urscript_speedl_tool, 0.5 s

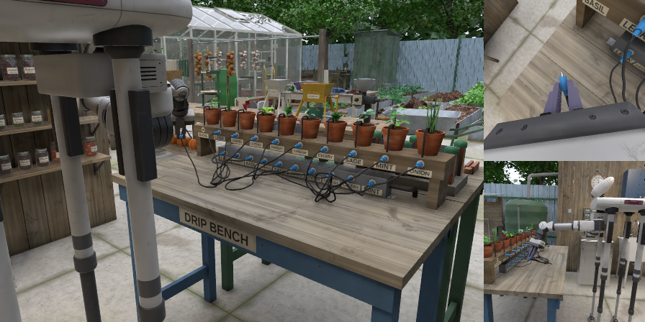R -254 294 1510, -8 86 50, 99 0 17, 13. Base. Camera 438, 0 26 97, 100 1 0

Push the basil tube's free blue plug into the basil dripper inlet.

speedl(in_tool([0.174, 0.042, 0.071, -0.66, -0.02, 1.16]), a=5)
rq_move(254)
set_base([0.000, 0.000, 0.000])
